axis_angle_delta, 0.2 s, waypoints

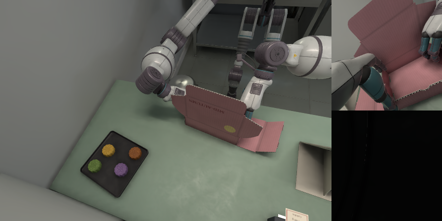R 793 -273 915, -2 13 -99, -5 99 13, 13, tips 24 49 150, 29 85 155, 5 80 153. L 795 -49 960, 10 -1 -100, -99 10 -10, 114, tips 21 12 153, 30 -121 155, 5 -125 153. Base. Camera 1261 -119 1654, -49 -29 -82, -32 94 -14

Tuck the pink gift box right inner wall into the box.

right position: 0.1 0.2 0.3; rotation: 0.10 -0.02 -1.00 5.0; gripper: 1.2; thumb: 0.0 0.0 0.0; index: 0.0 -0.1 0.0; middle: 0.0 -0.1 0.0
left position: 0.0 0.0 -1.0; rotation: 0.02 1.00 0.03 2.0; gripper: 9.9; thumb: 0.0 -0.2 0.1; index: 0.0 0.0 0.0; middle: 0.0 0.7 0.1
base: 0.0 0.0 0.0
